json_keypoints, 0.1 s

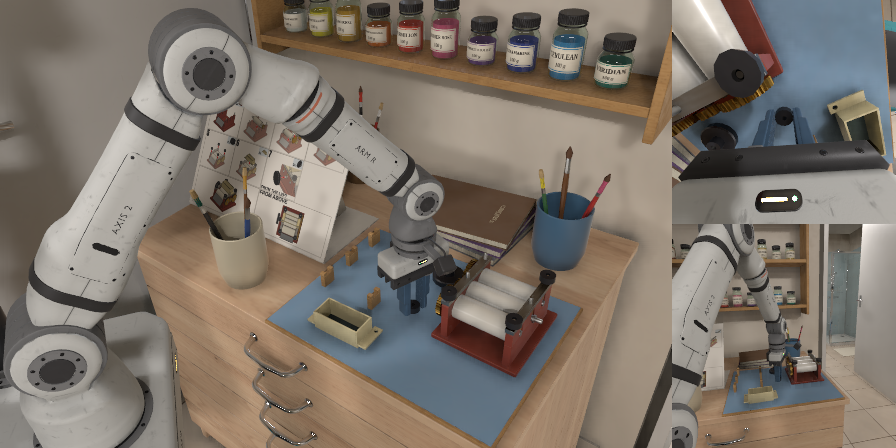R 579 69 44, 0 0 -100, -97 -25 0, 24. Camera 295 -613 722, 19 80 -57, 96 -27 -7
{"arm": {"points": [579.4, 68.4, 163.8, 600.5, 74.2, 43.9, 558.4, 63.4, 43.8]}}

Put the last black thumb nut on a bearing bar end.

{"arm": {"points": [588.6, 69.1, 194.6, 598.2, 72.5, 74.6, 579.0, 66.4, 74.6]}}
